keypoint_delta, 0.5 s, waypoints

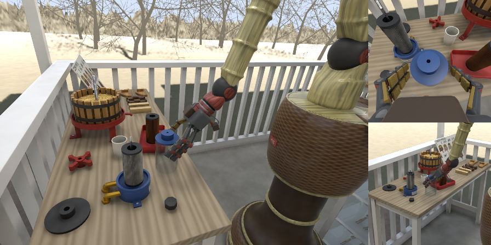R -33 397 587, -64 75 -14, -20 1 98, 115. Camera 492, 3 45 89, 100 -6 0

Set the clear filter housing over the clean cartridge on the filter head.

R492510498491499540508499458
